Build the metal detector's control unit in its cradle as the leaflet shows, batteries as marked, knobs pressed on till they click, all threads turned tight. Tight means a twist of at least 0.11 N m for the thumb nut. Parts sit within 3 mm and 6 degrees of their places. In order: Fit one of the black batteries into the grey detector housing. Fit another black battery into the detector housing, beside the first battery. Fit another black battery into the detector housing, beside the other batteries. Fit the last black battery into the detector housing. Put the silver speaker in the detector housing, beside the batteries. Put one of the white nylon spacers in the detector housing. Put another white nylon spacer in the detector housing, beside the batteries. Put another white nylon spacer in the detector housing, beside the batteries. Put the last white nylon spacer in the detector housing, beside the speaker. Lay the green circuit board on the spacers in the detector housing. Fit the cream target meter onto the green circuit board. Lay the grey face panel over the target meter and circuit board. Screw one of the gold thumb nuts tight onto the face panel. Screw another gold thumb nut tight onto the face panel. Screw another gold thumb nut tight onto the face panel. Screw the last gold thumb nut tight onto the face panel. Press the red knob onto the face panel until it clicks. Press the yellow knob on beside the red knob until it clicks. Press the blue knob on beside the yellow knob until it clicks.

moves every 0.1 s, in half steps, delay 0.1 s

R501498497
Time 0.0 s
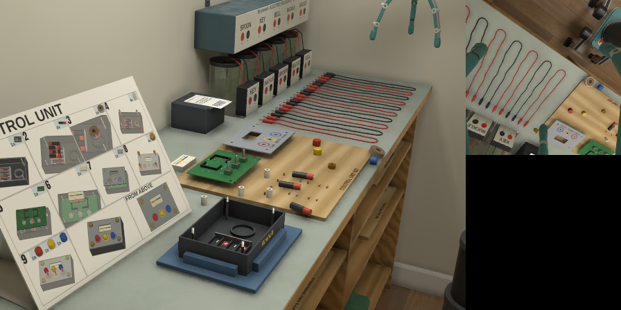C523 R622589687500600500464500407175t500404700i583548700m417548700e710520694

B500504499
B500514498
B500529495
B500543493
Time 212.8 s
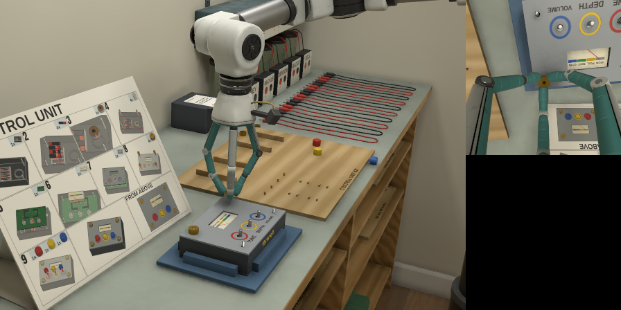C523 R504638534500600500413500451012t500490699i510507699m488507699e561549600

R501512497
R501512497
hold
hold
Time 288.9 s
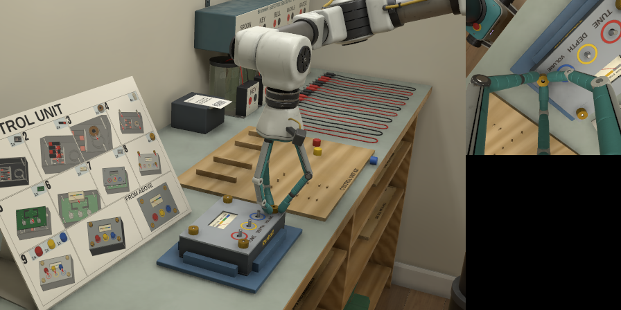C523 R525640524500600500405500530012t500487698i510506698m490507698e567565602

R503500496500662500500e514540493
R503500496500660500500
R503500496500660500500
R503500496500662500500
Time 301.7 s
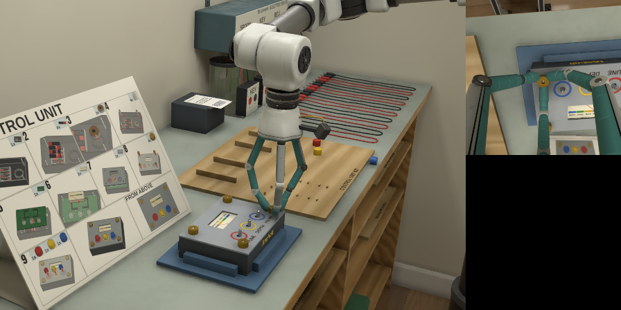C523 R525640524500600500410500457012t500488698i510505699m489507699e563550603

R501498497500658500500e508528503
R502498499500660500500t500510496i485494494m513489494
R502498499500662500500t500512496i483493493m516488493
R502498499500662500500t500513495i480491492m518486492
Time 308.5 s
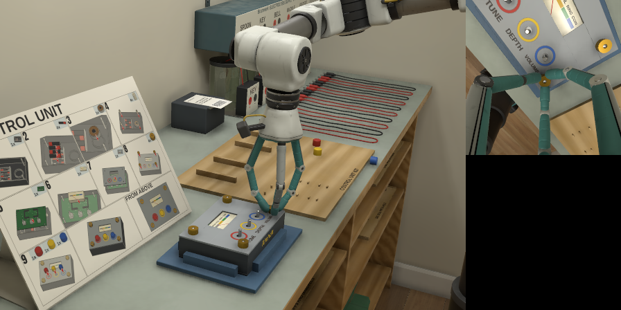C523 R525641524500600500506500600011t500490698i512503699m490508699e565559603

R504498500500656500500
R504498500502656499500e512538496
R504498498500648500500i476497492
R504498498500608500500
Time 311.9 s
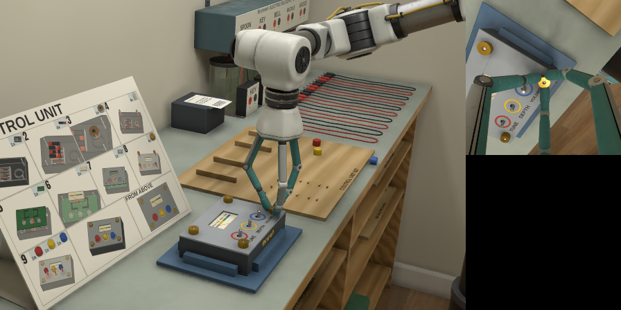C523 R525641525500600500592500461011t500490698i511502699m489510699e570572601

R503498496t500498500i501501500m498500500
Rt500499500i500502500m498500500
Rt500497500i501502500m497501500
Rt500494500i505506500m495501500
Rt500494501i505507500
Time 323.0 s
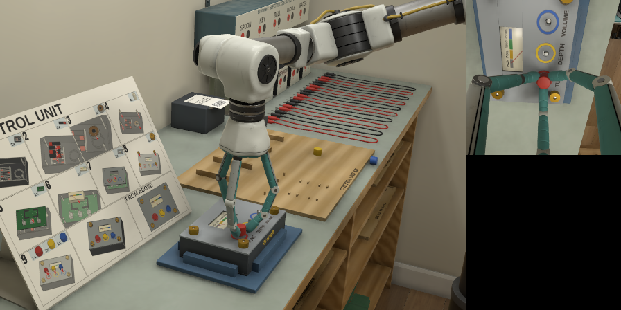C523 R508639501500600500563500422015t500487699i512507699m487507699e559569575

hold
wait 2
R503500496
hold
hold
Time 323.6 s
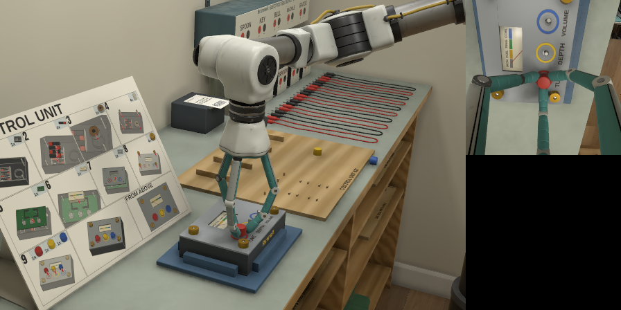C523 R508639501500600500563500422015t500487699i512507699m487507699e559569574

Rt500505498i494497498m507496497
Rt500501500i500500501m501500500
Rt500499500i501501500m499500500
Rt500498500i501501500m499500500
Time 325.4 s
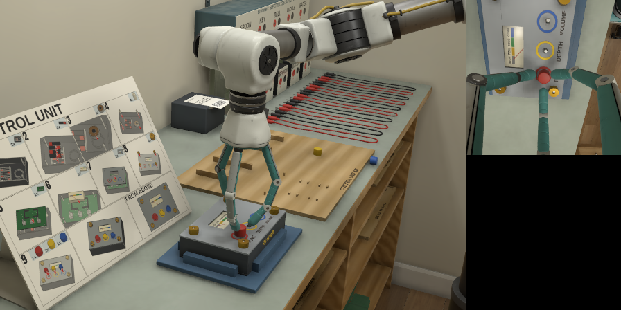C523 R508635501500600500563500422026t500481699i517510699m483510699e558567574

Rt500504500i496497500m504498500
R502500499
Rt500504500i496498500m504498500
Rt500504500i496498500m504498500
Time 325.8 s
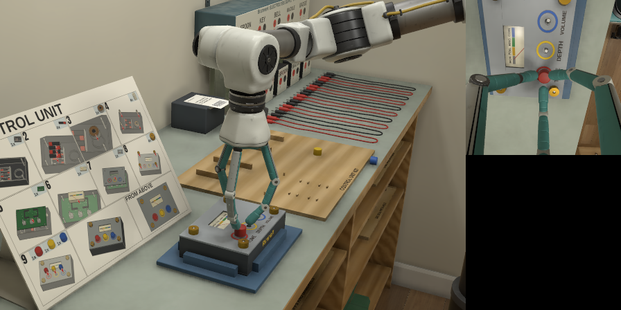C523 R508635501500600500563500422017t500485699i513507699m487508699e558567575

Rt500504500i496498500m504498500
Rt500504500i496498500m504498500
Rt500504500i496498500m504497500
Rt500504500i496498500m504497500
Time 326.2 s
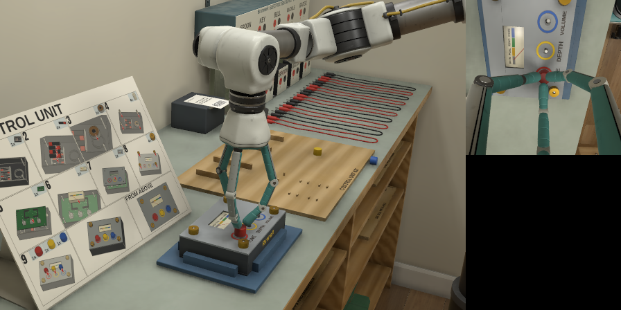C523 R508635501500600500563500422008t500490699i509505699m491505699e558567575

Rt500504500i496497500m504497500
Rt500504500i496497500m504498500
Rt500504500i496498500m504498500
Rt500501500i497499499m503499499
Rt500505498i493496497m507496497
Ri492495497m508496497
hold
Ri493496497
Rm507496497
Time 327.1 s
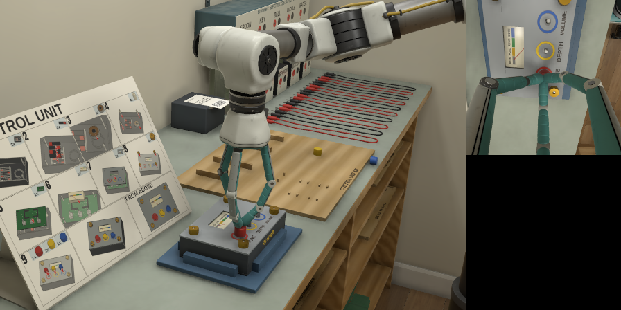C523 R508635501500600500563500422000t500494699i505503700m495503700e558567575

hold
R501502497
R501510497
R503518496
R502522499
R502528499
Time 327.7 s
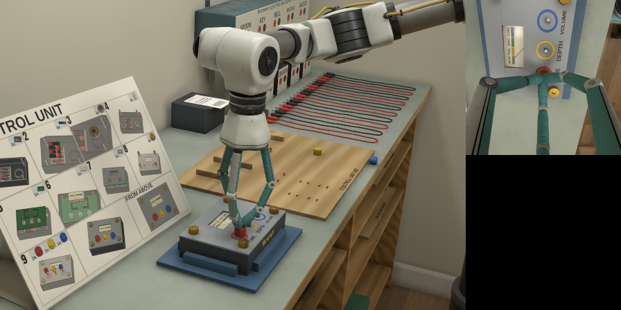C523 R508636500499600500563500422000t500494699i505502699m495502699e558568574

R502532499501500497500t500511497i486493495m514493495
R502532499t500517494i479489491m521489491
Rt500518493i477488490m522488490
R502532499i478488490
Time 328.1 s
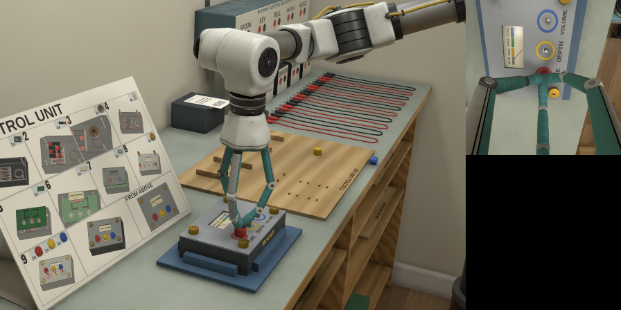C523 R508636501500600500563500422000t500494699i504502699m496502699e558568574

hold
hold
R502512499t500515495i481490492m519490492
R502494499t500506497i491496496m509496496
R506474508t500496500i503503500m497503500
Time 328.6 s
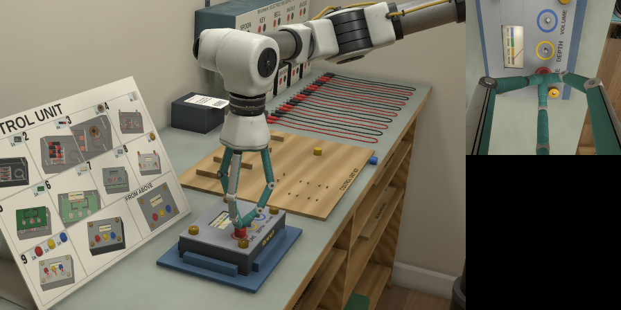C523 R508636501500600500563500422000t500494699i504501699m496501699e558568573

R512456523t500496501i504503501m496503501
R529452562t500492501i508505501m492505501
R545462603t500488501i512507501m489507501
R556478635t500488500i511507500m489507500
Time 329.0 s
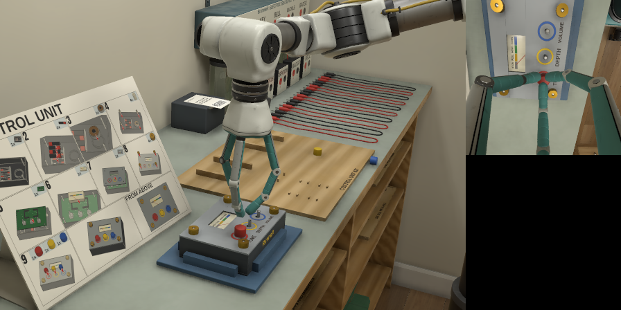C523 R510631506500600500563500422012t500487699i511506700m489506700e559566578

R561486648
R564492651
R566494650
R564498651
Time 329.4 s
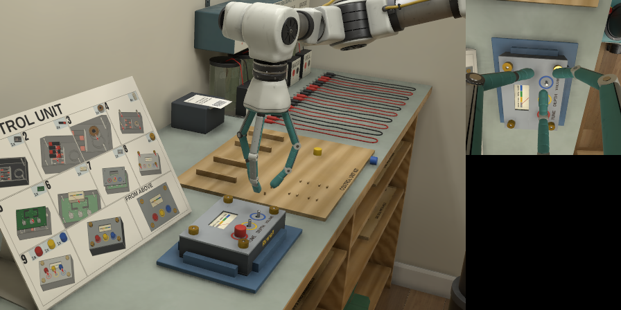C523 R520629530500600500563500422033t500477699i519512699m480511699e567567601

R564500651e597504623
R563504649
R563506649
R564506649
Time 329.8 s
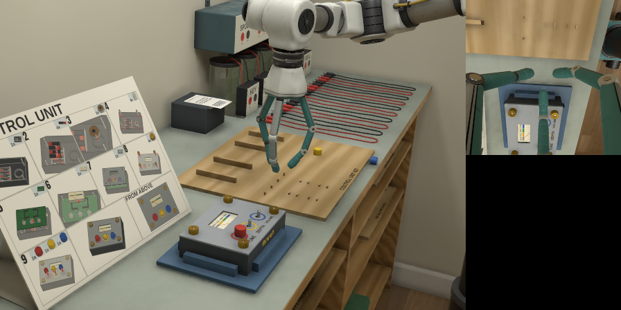C523 R530629555500600500563500422033t500477699i520512699m480512699e582567622

R564508649
R563512648
R561514648
R563516648
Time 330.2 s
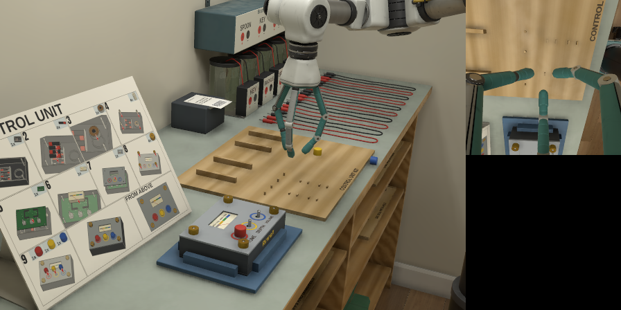C523 R540631579500600500563500422033t500477699i520512699m480512699e602565638

R563518648
R563520648
R561524648
R561526648
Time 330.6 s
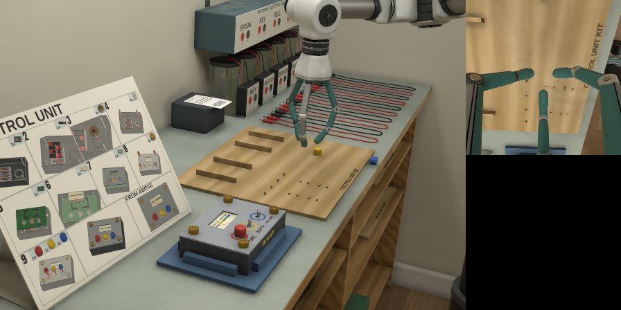C523 R550634604500600500563499422033t500477699i520512699m480512699e623561648

R560526642
R551522620
R538516590
R522508554
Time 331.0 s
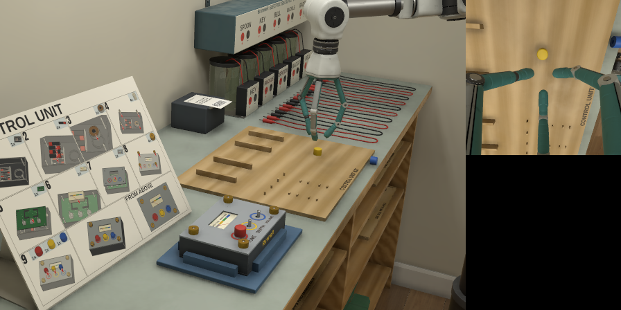C523 R559639626501600500563499422033t500477699i520512699m480512699e641557653

hold
hold
hold
hold
hold
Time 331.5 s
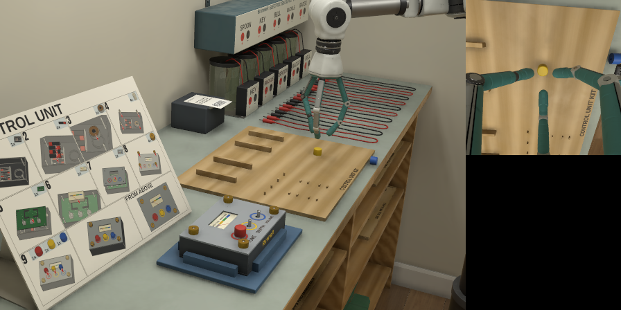C523 R561640631501600500563500422033t500477699i520512699m480512699e646555653

hold
R500496496
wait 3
R501522497e503498501
R501548497e499508498
R501564497
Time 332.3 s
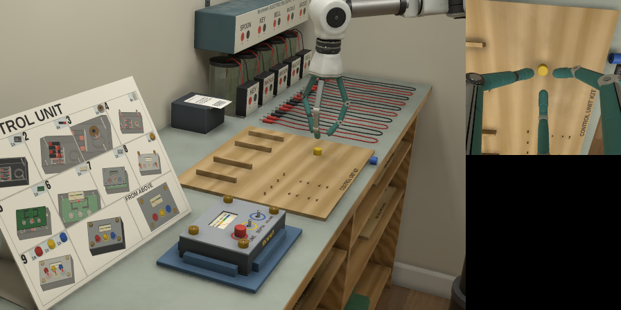C523 R561640631500600500563500422033t500477699i520512699m480512699e645555653

R498564496501500502500
R500544496
hold
R501506497
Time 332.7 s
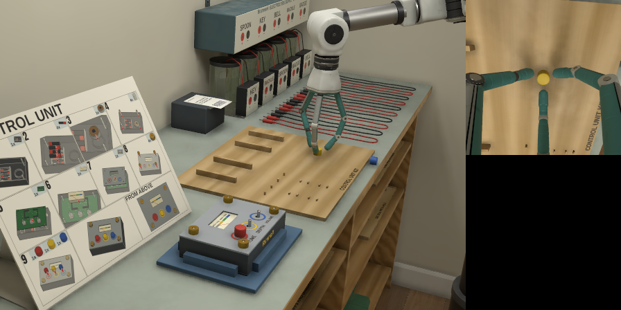C523 R560651631500600500563500422033t500477699i520512699m480512699e644558653

Rt500502500i498498500m502499500
Rt500505500i496497500m504497500
hold
Rt500505500i496498500m504498500
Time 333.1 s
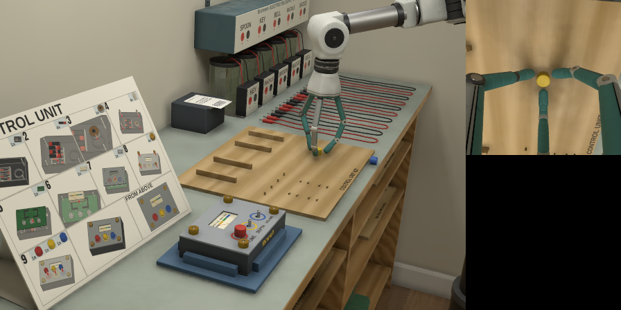C523 R560651631500600500563500422028t500480699i518510699m482510699e644558653

Rt500505500i496498500m504498500
Rt500505500i496498500m504498500
Rt500500501i499500500m504498500
Rt500503499i495497498m504497498
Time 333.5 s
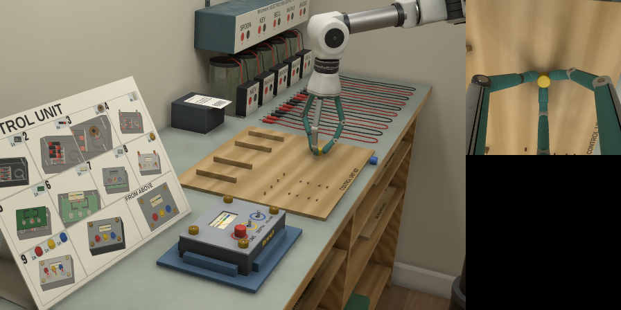C523 R560651631500600500563500422018t500485700i514508700m486508700e644558652

Rt500508497i490494496m509495496
Rt500510496i487492495m511494495
hold
Rm511494496
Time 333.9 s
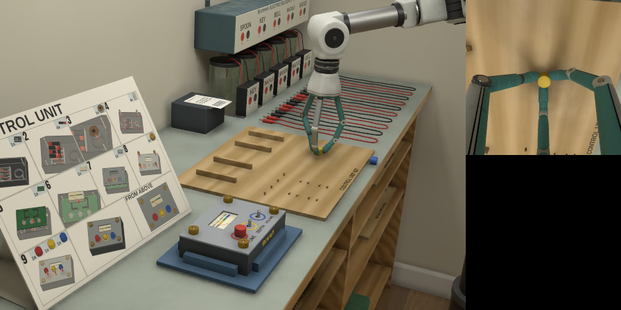C523 R560651631500600500563500422016t500487699i513508699m488507699e644558652

Ri487492495
hold
hold
R498472492t500508497i486492494m512493495
R494448479500498500500t500509497
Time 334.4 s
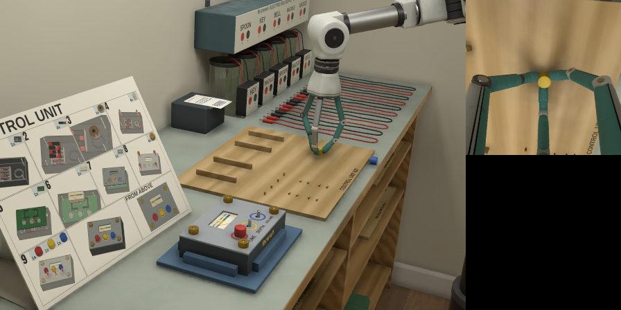C523 R560651631500600500563500422015t500487699i513508699m488507699e644558652

R477434440500494500500m513493495
R462436396500488500500i486492495
R446446361500484500500
R441454346500482500500
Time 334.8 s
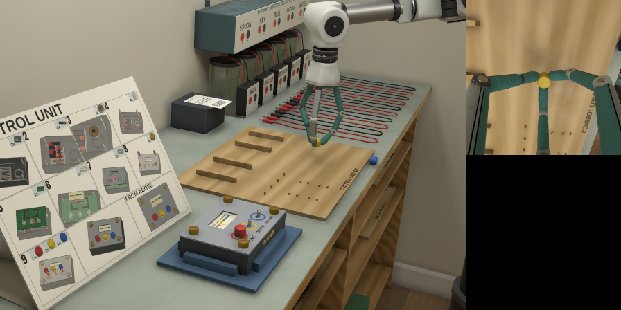C523 R556642621500600500566500425015t500487699i513507699m488507699e640558652

R438462341500480500500
R440466340500480500500
R439468338499480498500e368518450
R439472338500480500500e367516439
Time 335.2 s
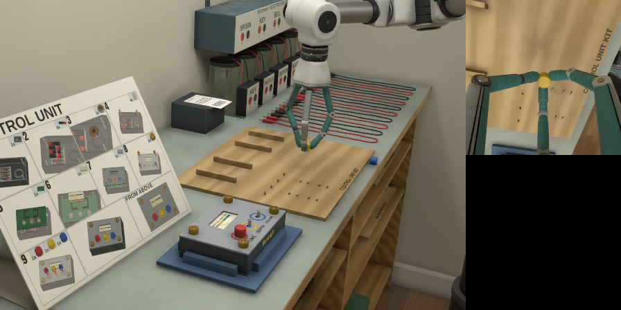C523 R546636596500600500573500432015t500487699i513507699m488507699e622563648

R439474338500480500500m513495496
R439478338500480500500
R441482337500482500500
R439484338500480500500
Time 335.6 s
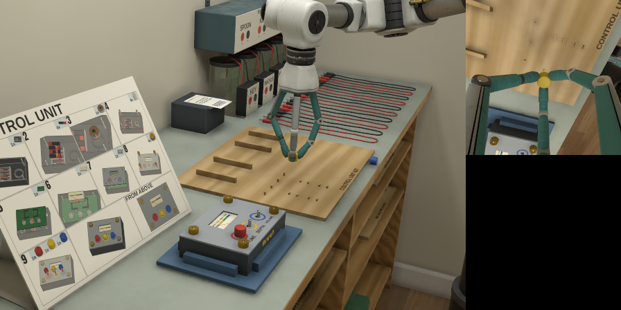C523 R536632570500600500581500441015t500487699i513507699m488507699e599565636

R438488336499480503500
R438490336499480503500
R440494335499480503500
R439496338500480500500
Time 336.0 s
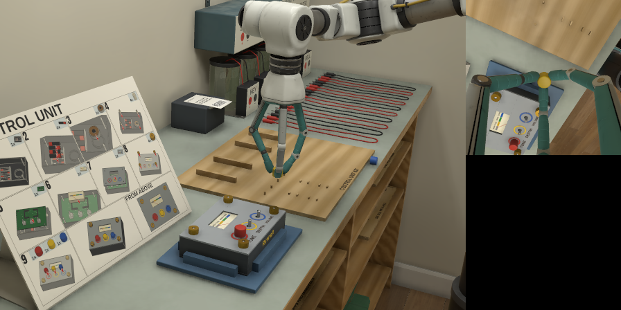C523 R526631544500600500587500450015t500487699i513507699m488507699e579567618

R439500338500480500500
R442502343500482500500
R453502365499484503500
R464502397499488503500
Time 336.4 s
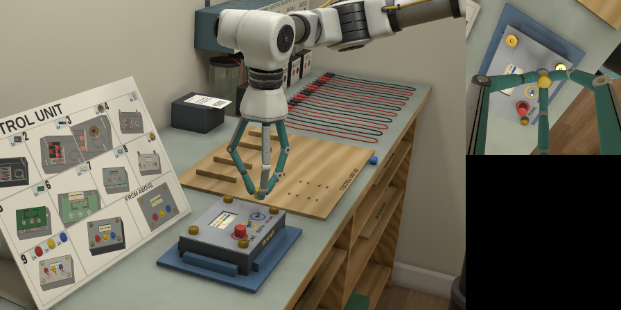C523 R516631519501600501591499459015t500487699i513507699m488507699e564566596

R480500438
R489500470
hold
R500498496
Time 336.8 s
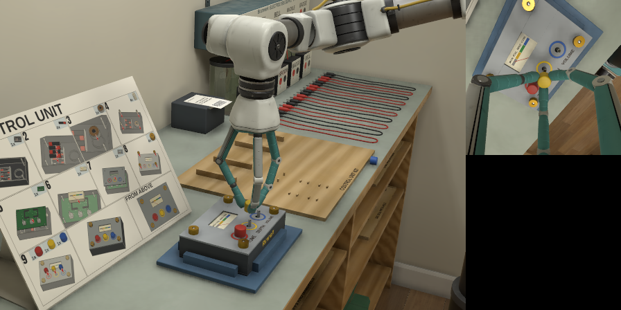C523 R512632509500600500593500463015t500487699i513507699m488507699e560565584

hold
hold
R503516505
R503532510
R504532509
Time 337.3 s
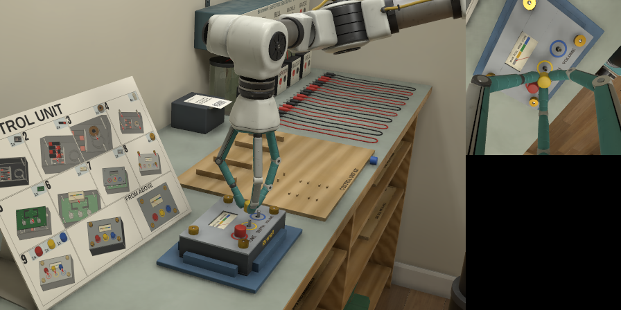C523 R512632508500600500593500463015t500487699i513507699m488507699e560565584

hold
R502506499
hold
hold
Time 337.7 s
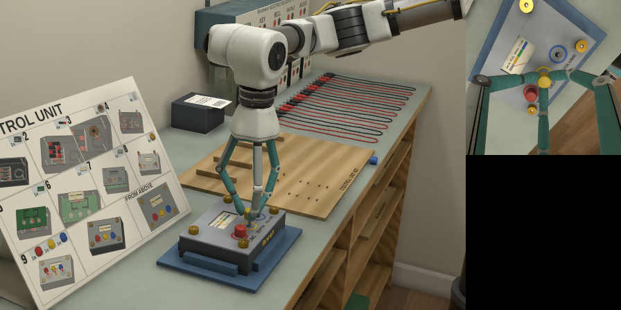C523 R513636510500600500593500463015t500487699i513507699m488507699e561567585

Ri485493494m514494495
R501500497
R501504497500498500500
R501508497
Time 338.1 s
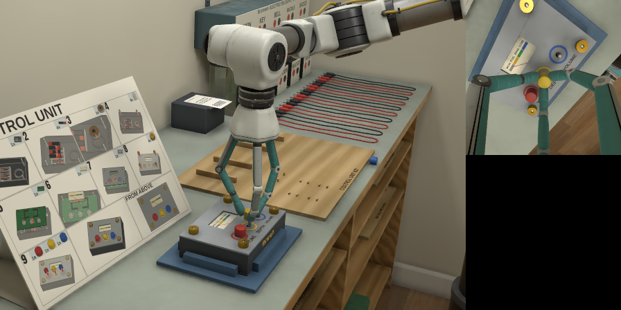C523 R512636510500600500593500463015t500487698i513508699m488507699e561567585

R501512497
R501512497
R501512497
R501510497
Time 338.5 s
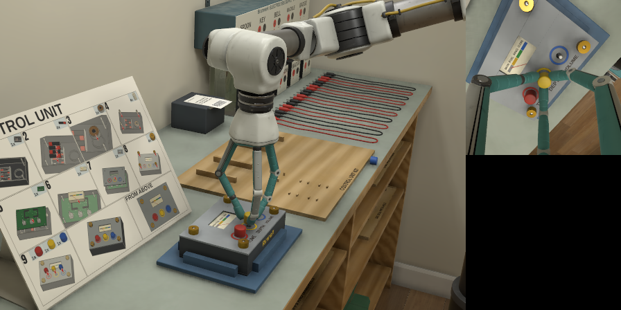C523 R512638510500600500593500464015t500487698i513508699m488508699e561568585

hold
hold
hold
hold
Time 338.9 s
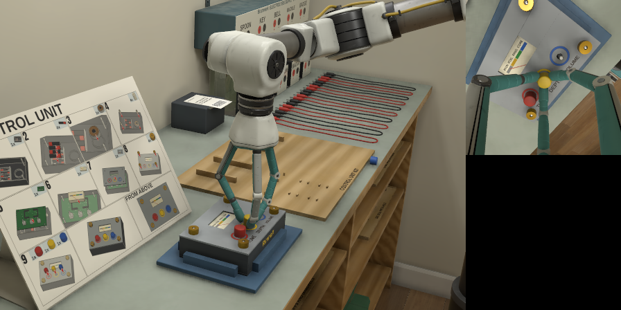C523 R512639510500600500593500464015t500487698i513508699m488507699e561568584

hold
R502500499
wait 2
Rt500504499i493496498m507497498
Rt500499500i500500501m500500501
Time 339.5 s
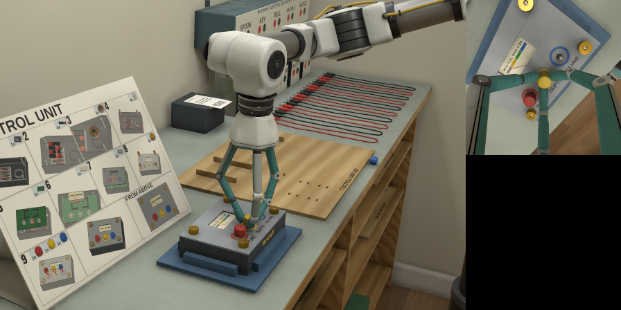C523 R512639510500600500593500464015t500487698i513508699m488507699e561569585

Ri501500500m499501500
Rt500499500i501501500m499501500
Rt500498500i501501499m498501499
Rt500497500i502501500m498501500
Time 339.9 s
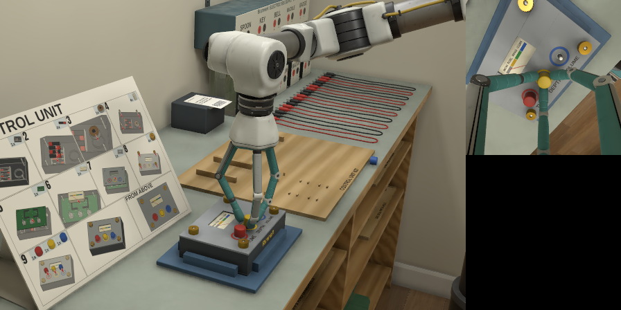C523 R512639510500600500593500464019t500486699i514509700m486508699e561569585

hold
Rt500498500m498501500
Rt500498500i501500500
R501496497t500498501
R501488497
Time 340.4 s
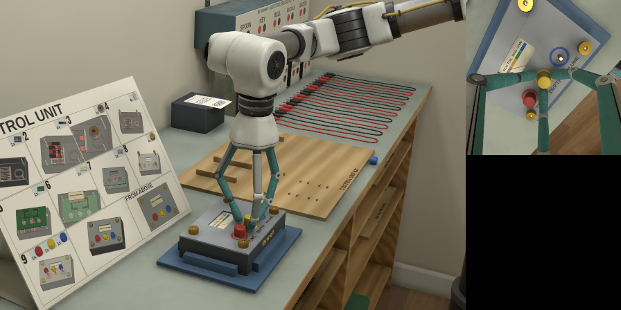C523 R512640510500600500593500464025t500481699i516510699m483510699e561569585

R501478497
R501472497
R501476497
R501482497
